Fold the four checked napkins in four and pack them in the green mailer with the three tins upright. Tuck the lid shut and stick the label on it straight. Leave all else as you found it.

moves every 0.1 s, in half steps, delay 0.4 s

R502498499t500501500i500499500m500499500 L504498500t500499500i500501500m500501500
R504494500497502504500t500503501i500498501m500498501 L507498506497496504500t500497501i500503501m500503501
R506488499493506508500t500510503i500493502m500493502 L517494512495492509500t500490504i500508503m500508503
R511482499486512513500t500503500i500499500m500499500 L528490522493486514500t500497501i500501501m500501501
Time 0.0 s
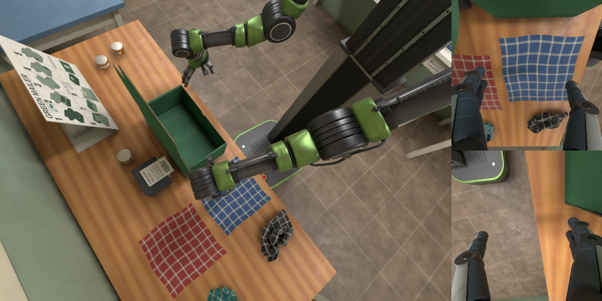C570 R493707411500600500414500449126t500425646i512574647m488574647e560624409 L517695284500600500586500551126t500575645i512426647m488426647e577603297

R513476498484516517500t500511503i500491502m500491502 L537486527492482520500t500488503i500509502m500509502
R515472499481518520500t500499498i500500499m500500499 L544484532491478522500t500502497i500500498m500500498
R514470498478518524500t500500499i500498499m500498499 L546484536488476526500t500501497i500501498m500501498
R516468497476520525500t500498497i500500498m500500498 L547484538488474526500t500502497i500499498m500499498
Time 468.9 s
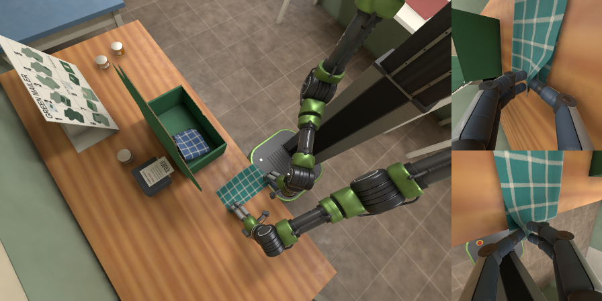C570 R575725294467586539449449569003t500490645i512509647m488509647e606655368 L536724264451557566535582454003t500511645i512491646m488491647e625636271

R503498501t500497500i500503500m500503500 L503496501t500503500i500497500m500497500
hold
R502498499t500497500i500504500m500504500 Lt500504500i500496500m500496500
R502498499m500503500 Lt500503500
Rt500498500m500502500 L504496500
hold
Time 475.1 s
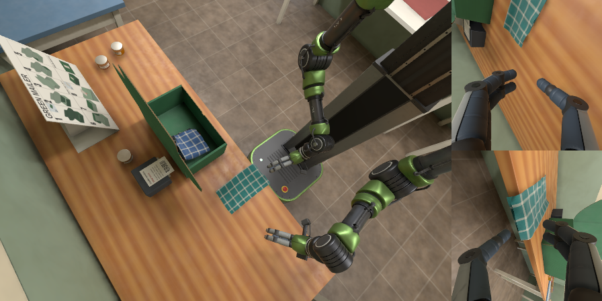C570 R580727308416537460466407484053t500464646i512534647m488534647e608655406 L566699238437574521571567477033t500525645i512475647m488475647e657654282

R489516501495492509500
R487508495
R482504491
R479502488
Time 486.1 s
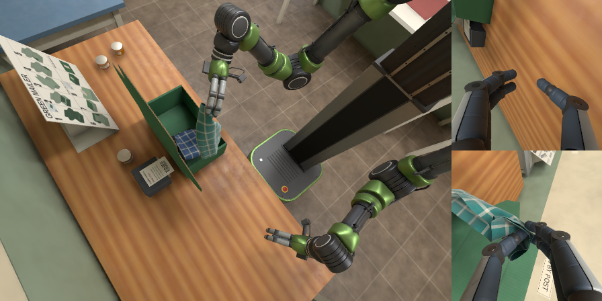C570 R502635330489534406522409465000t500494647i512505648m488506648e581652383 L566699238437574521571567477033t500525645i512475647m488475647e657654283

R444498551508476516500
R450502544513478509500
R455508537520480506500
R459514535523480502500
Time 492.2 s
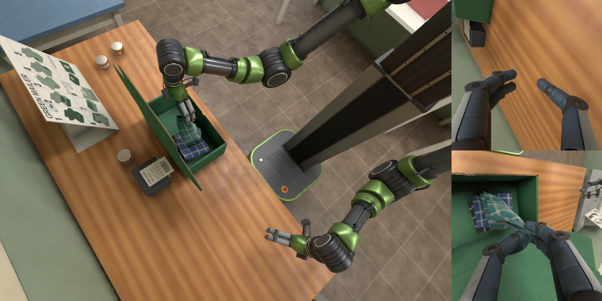C570 R488674336533581451550441436000t500494647i512505648m488506648e559641373 L566699238437574521571567477033t500525645i512475647m488475647e658654283

R529542462508500503500
R525536468508500503500
R519528475
R513516485
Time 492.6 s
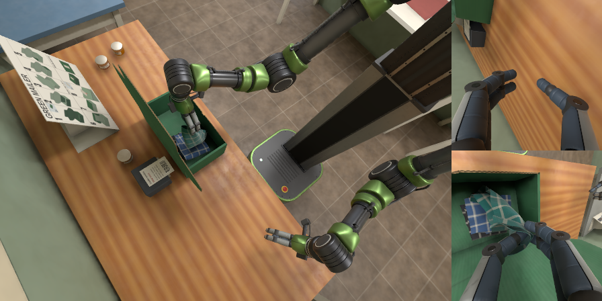C570 R492682330531584457551446433000t500494647i512505648m488506648e564643370 L566699238437574521571567477033t500525645i512475647m488475647e658654283

R508508494
R504502498501500502500
hold
hold
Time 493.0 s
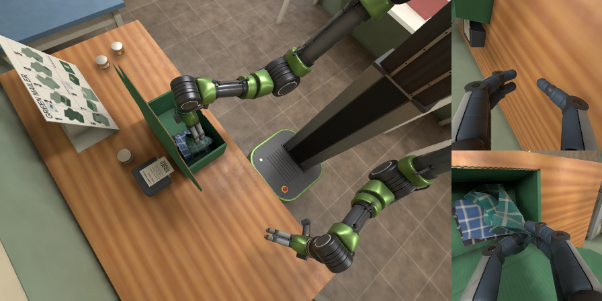C570 R495687325530586460552449431000t500494647i512505648m488506648e567644368 L566699238437574521571567477033t500525645i512475647m488475647e658654283

hold
hold
hold
R503496501
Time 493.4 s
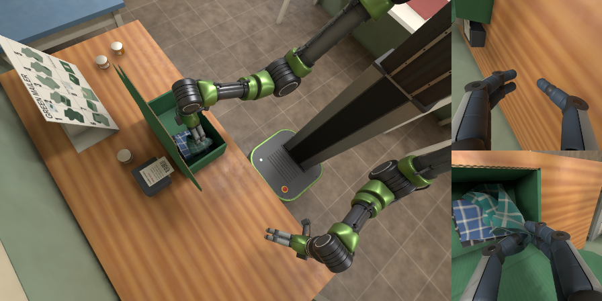C570 R496688325530587460552450431000t500494647i512505648m488506648e567644368 L566699238437574521571567477033t500525645i512475647m488475647e658654283

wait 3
R500484504496500500500
R496468511493500499500
R492450517489500501500
R492438521485500501500
R490432525483500501500
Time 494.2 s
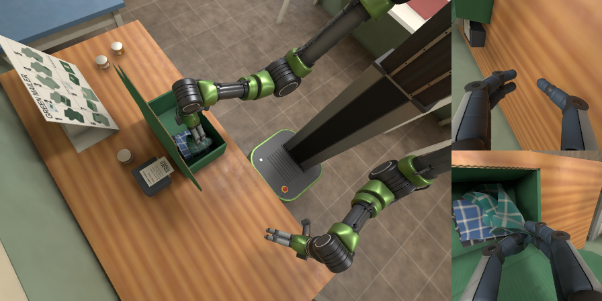C570 R496687325530587460552450431000t500494647i512505648m488506648e567644368 L566699238437574521571567477033t500525645i512475647m488475647e658654283

R489428527480500500500
R486424531481500502500
R483420535479500503500
R479414541477500507500
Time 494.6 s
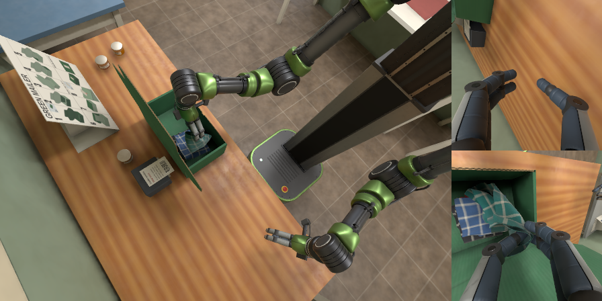C570 R494679327529584454552446434000t500494647i512505648m488506648e566644370 L566699238437574521571567477033t500525645i512475647m488475647e658654283

R478408546475500508500
R474408548473500508500
R476412547475500508500
R479424541478500506500
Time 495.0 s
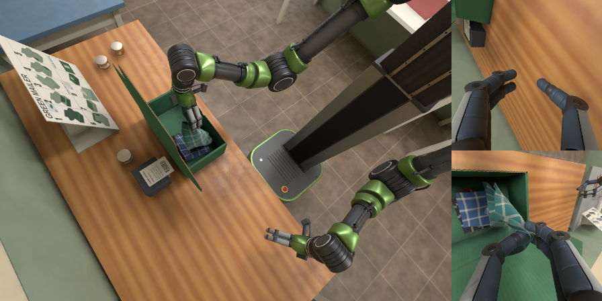C570 R491667332528579445553439441000t500494647i512505648m488506648e563643374 L566699238437574521571567477033t500525645i512475647m488475647e658654283

R484438532482500504500
R492462520
R496480511
hold
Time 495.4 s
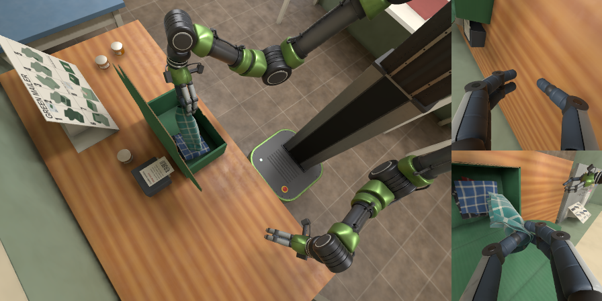C570 R487652340525571434556434450000t500494647i512505648m488506648e558641379 L566699238437574521571567477033t500525645i512475647m488475647e658654283

hold
hold
hold
hold
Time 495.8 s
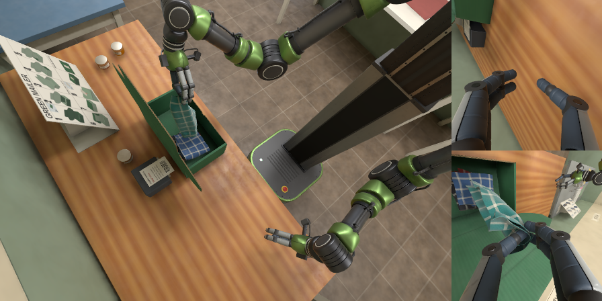C570 R485646343524567430556431454000t500494647i512505648m488506648e556639381 L566699238437574521571567477033t500525645i512475647m488475647e658654283

hold
hold
hold
hold
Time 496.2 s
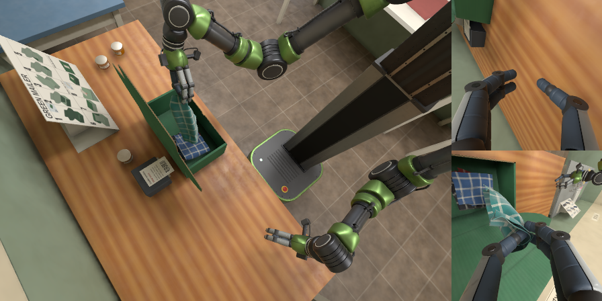C570 R485646343524567430556431454000t500494647i512505648m488506648e556639381 L566699238437574521571567477033t500525645i512475647m488475647e658654283

hold
hold
hold
hold
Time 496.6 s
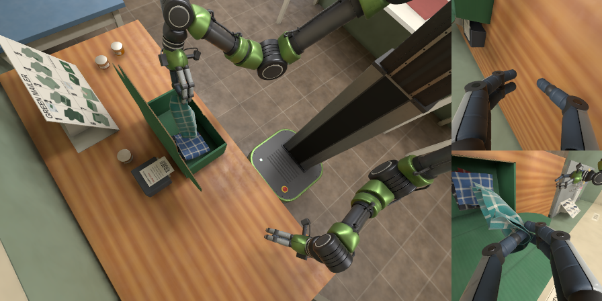C570 R485646343524567430556431454000t500494647i512505648m488506648e556639381 L566699238437574521571567477033t500525645i512475647m488475647e658654283

hold
hold
hold
hold
